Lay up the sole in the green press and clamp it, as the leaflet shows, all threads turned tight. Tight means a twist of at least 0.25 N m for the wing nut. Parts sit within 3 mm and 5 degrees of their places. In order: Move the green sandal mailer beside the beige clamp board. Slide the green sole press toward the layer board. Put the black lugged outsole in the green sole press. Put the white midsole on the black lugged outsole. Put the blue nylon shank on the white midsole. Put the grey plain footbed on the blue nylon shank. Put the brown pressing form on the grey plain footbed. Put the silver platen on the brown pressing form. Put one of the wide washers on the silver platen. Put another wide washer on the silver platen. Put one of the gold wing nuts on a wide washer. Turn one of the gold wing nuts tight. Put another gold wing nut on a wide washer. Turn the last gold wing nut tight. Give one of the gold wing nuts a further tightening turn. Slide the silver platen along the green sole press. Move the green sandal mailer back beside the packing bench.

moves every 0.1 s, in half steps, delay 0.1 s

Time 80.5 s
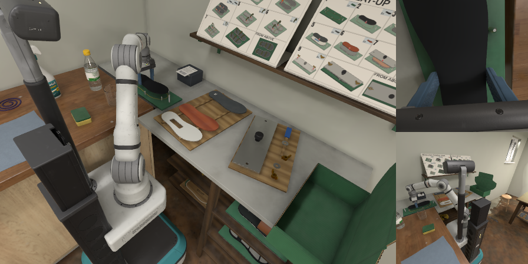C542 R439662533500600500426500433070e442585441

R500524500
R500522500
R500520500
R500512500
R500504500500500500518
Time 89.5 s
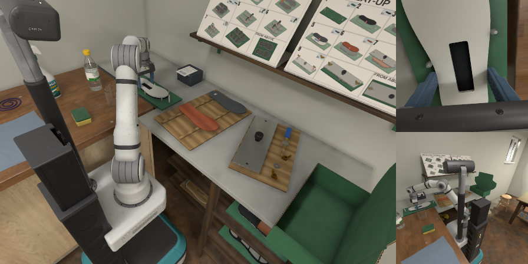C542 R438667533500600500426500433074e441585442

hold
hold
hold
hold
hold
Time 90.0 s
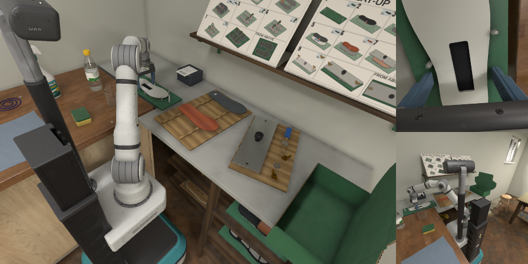C542 R438667533500600500426500433088e441585442

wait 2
R500484498
R502468498500500500460
R507456495500500500460
R517458492500502500460
R547466478500510500463
R577476461502516498500
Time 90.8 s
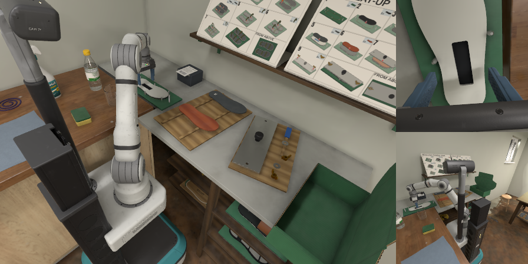C542 R440660532500600500426500433073e442584440

R597482450502518498500
R601484448504518499500
R601486450504518499500
R601486450502520498500
R601486450502520498500
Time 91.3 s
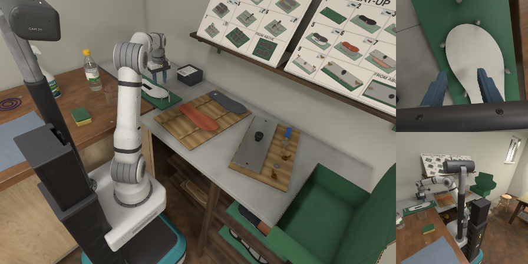C542 R463655520501600503416502445045e449577428

R601488448502520498500
R601492448502518498500
R601494448504518499500
R603496450504520499500
R601496448504520499500
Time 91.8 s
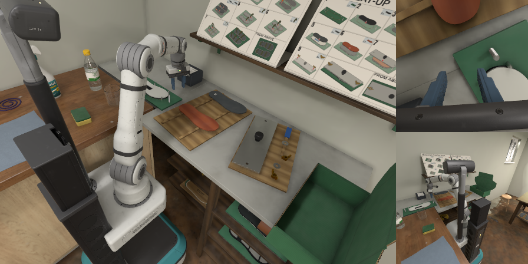C542 R488653507502600506408504460045e456574418

R601502450502520498500
R601506450502518498500
R601508450502518498500
R601510448504518500500
R601514448504520500500
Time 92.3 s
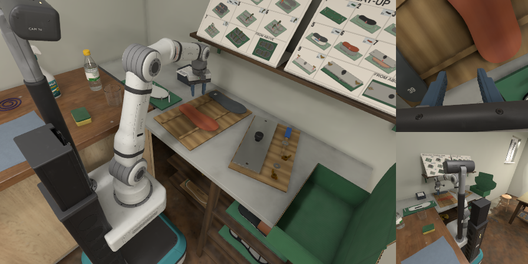C542 R514653494504600508403506476045e462574413

R601516450504520499500
R601516452502520498500
R601516450502518498500
R601518450504518500500
R599516450504520500500
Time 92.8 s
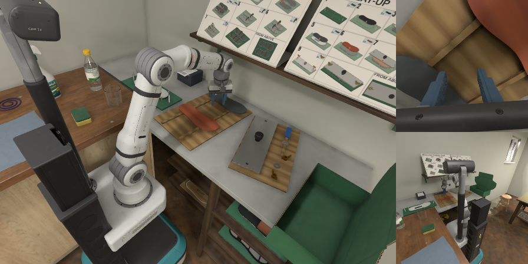C542 R540657482505599511400506494045e472576413

R601514450504520500500
R601512450504520499500
R601508448504518499500
R601504448504518500500
R603504450504520500500
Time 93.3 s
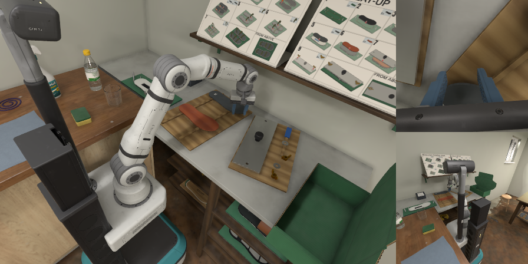C542 R566660468506599514401505511045e485581412

R603504450504520500500
R601504450504520500500
R601504448504520500500
R603502448504520500500
R601498450506518501500
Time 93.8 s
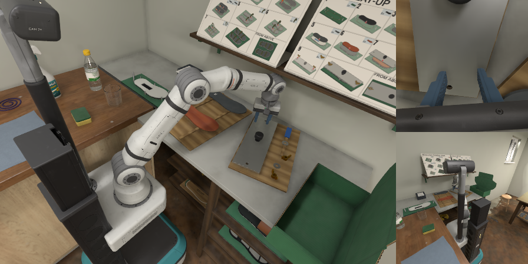C542 R592662456507598516404503528045e502591411

R599496452506518501500
R594496453504518500500
R577496461502514500500
R556498473502510500500
R528496487502506498500
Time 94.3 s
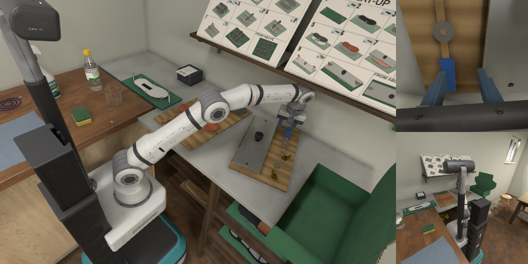C542 R616661443509598519409500542045e521608408

hold
R500498500
hold
R502504500498500502492
R503518504494504503500
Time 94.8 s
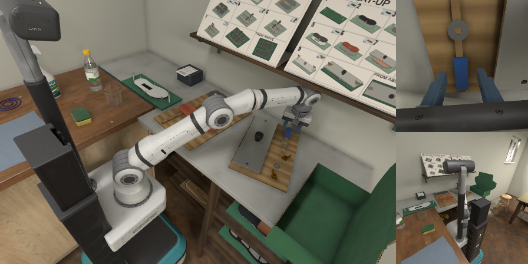C542 R620661442510598520410500544045e524612407

R507536507489506507500
R505538507489506505500
R503530504
R500512500
R500504500
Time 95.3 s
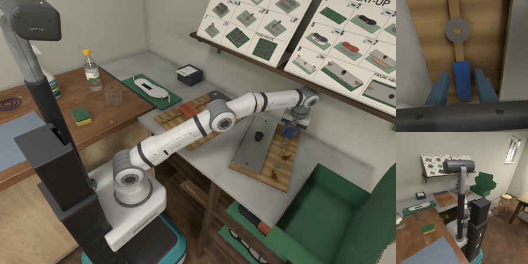C542 R621668443507599513412500547037e527618410

hold
R500500500500500500475
hold
hold
hold
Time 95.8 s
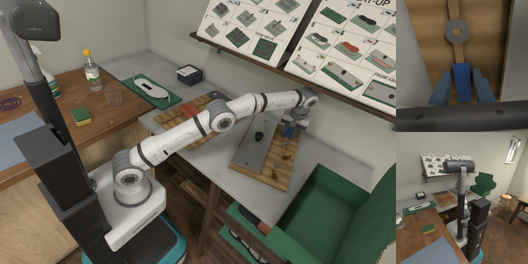C542 R621668443507599513412500547027e527618410

hold
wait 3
R500484500
R496470501500498500500
R477468509500494500500
R451478522500490500500
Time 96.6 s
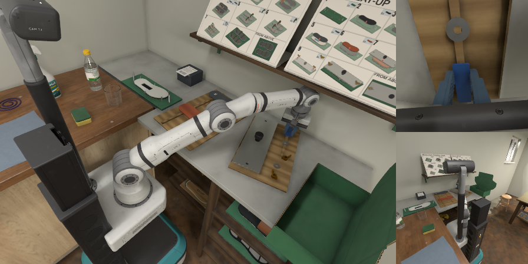C542 R621665443507599513412500547023e528619411

R423488535500486500500
R404498543498480500500
R394504545498478502500
R392502545498478502500
R392498545498478502500
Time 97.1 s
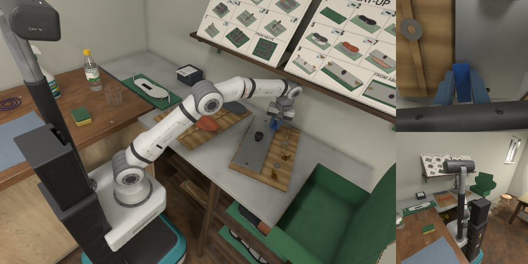C542 R602663452506599513406501535023e511598412

R394496545498478500500
R393494547500478500500
R394492545500478502500
R394488545500478502500
R396488546498480502500
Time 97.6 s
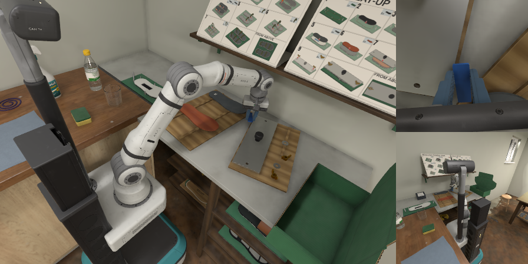C542 R575662463503599513401501516023e492585413

R396488546498480502500
R396486546500478502500
R396484546500478500500
R396482546500478500500
R395482547500478502500
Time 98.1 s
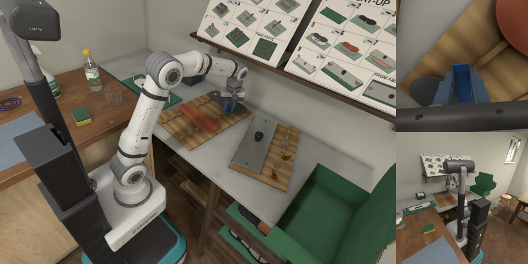C542 R548659475501599512400501497023e476577412

R396482546500478502500
R396482546500478502500
R396482546500478500500
R398486546500480500500
R396488546502480502500
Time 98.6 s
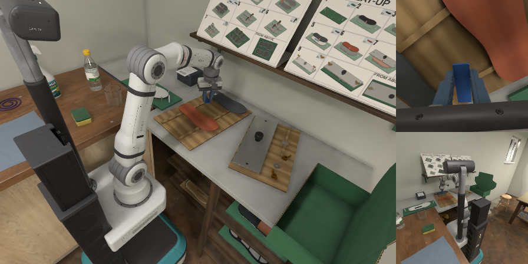C542 R521655487499599511402501478023e464573411

R395490547502478502500
R395492547502478502500
R395496547500478502500
R395500547500478502500
R395504547502478500500
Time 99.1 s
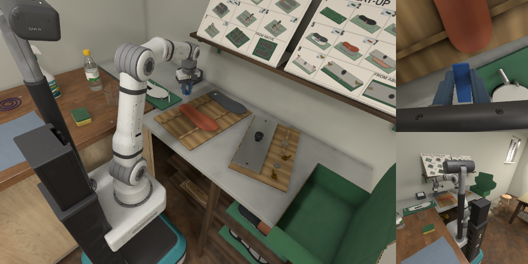C542 R494653499496599511408501460023e456572411

R395506547502478500500
R396508546502478502500
R395512547502478502500
R395516547502480502500
R396520546502480500500
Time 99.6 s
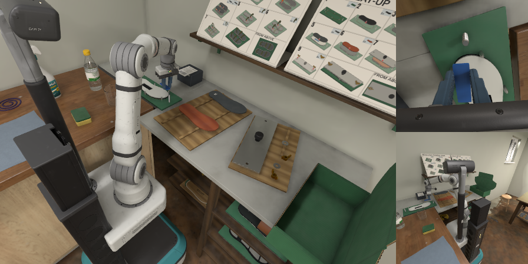C542 R467654511494599511418501443023e451573416

R400524544502480502500
R406524543502480502500
R425522533502484502500
R445516523502488500500
R472508513
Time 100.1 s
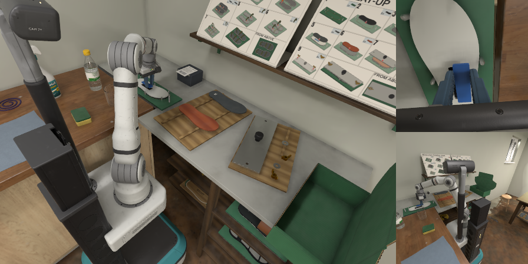C542 R443660522492599510429501430023e445576426

R489502505
hold
hold
R513510512
R521522523
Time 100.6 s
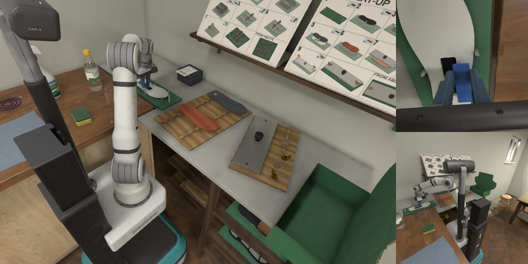C542 R439661523491599511430502428023e444577427

R521528523
R510522513
hold
R502504500500500498510
hold
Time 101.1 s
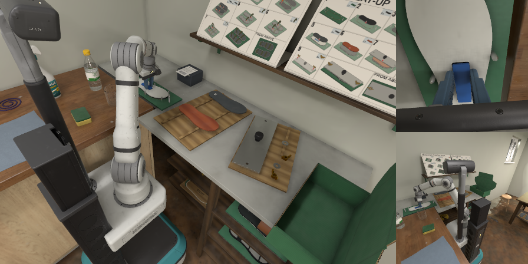C542 R443666527491599511430501428023e445579432

hold
hold
hold
hold
hold
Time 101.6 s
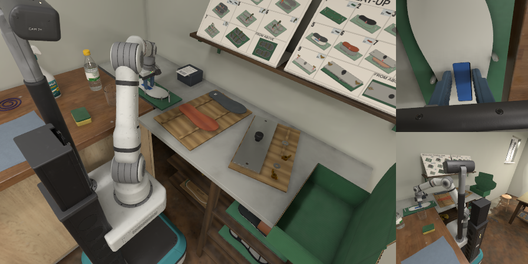C542 R443666527492599511430502428033e445579432

hold
R498486500
R500472498500500500540
R509460495500500500540
R524456487500500500540
R550460472498502500540
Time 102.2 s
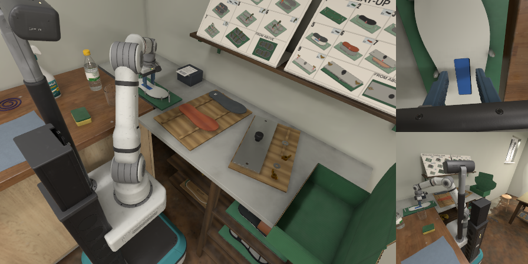C542 R444660526492599511430502428045e445578430

R574464457496502498540
R587468448495502495535
R589470447495502495500
R591472445494502497500
R591476445494502497500
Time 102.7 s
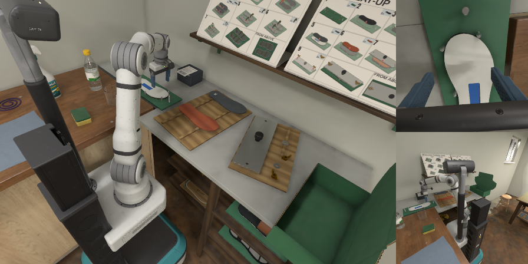C542 R464652515494600508429501429090e450575421

R593480445495504495500
R593482445495504495500
R593486445495502495500
R593490445495502495500
R591496445495502495500
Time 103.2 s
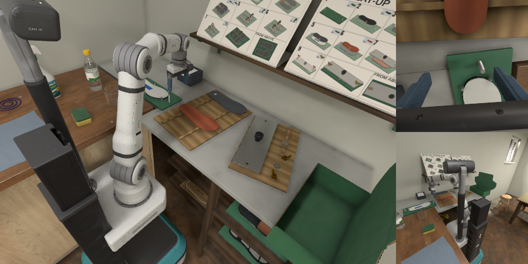C542 R487647501497600504428500431094e454573414

R587498448495504495500
R570498458495502495500
R548498472
R524500485
R509500495
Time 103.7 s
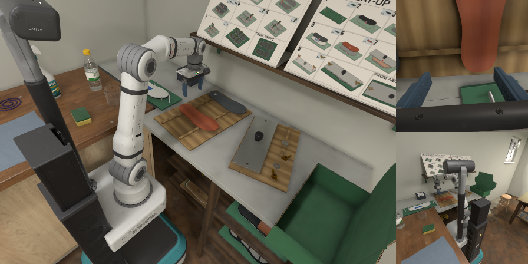C542 R505647490500600500427500432094e458572411

hold
hold
hold
R500510500e500512502
R500526500e500528502
R500544500e502542502
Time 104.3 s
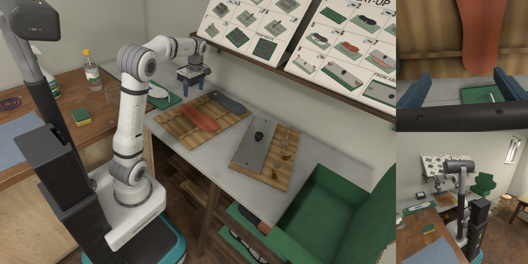C542 R506647490500600500427500432094e458573411

R500550500e502546502
R500548500e500546502
R500538500e500544500
R500522500e500530500
hold
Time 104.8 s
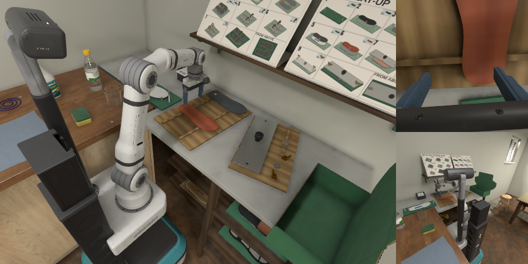C542 R506659490500600500427500432094e458584411

hold
hold
hold
R504486500500502500500
R513476506
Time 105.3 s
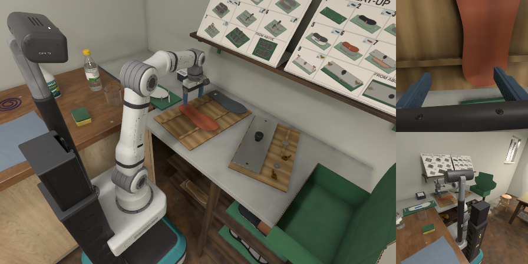C542 R506660490500600500427500432094e458585411

R538488517500502500500
R565512530498504500500
R586526539498506500500
R594526542500506500500
R598520542502506500500
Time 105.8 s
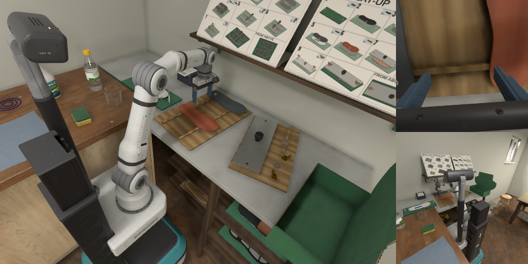C542 R520660497500600499424499435094e466589419

R599516545500506500500
R595508544500506498500
R590504541500506498500
R573500531500506498500
R554500523
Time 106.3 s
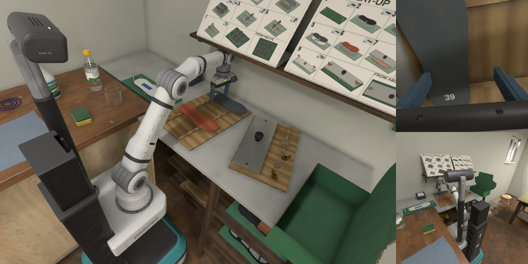C542 R544663507500600499421499439094e483602434

R527498511
R510498503
hold
hold
R492512503
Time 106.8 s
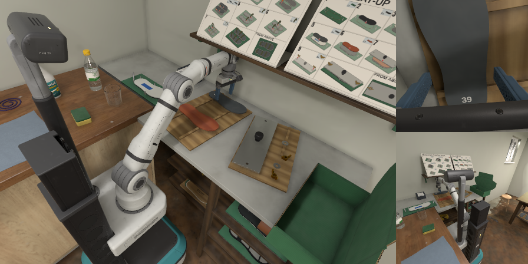C542 R549663509500600499421500439094e488608439

R487524506502502500500
R489528507
R496522501
R498514500
hold
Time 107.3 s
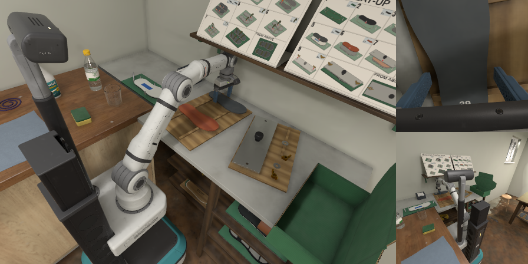C542 R547668510500600500420500440094e487608439

hold
R500500500500500500465
hold
hold
hold
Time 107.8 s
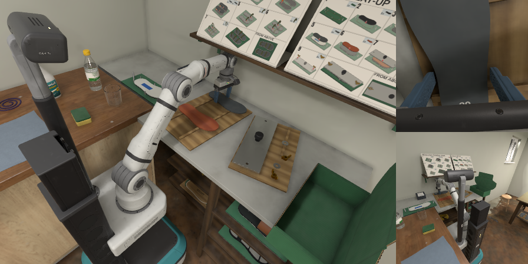C542 R547668510500600500420500440078e487608439

hold
hold
hold
hold
hold
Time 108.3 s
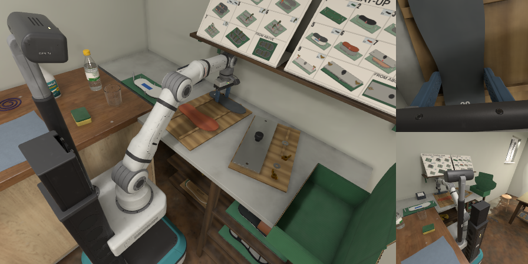C542 R547668510500600500420500440063e487608439

hold
hold
R496484500
R488470501500498500500
R459472503
R427484507500498500500
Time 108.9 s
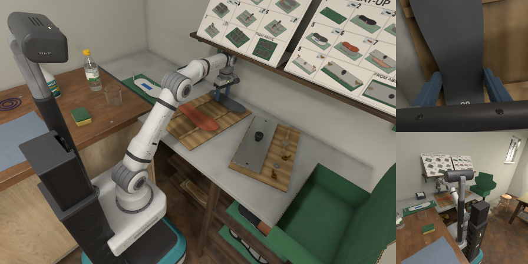C542 R546665510500600500420500440061e486607438

R400492510500498500500
R390496511500498500500
R388506510500498500500
R388510512500496500500
R389500514
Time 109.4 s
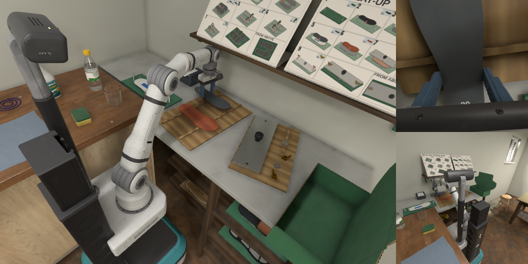C542 R522664513500600500421500439061e473598434

R391482517
R393468517500498502500
R395460517
R397458519500496500500
R397458521
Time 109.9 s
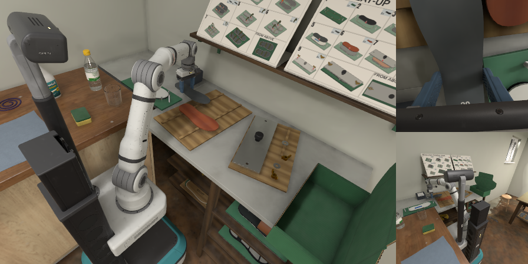C542 R495659517500600500422500437061e461593430

R397460521
R396462523500498502500
R394468527500496502500
R393476531
R393492531
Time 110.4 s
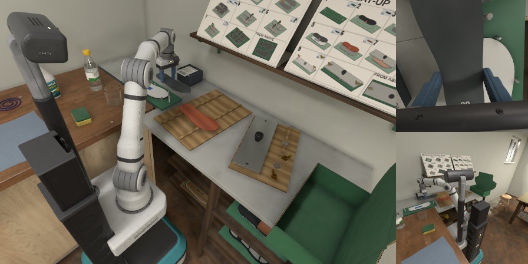C542 R468650523500600500424500435061e451592431

R397510532500498500500
R408538531500496500500
R422556527
R443558519
R462544513
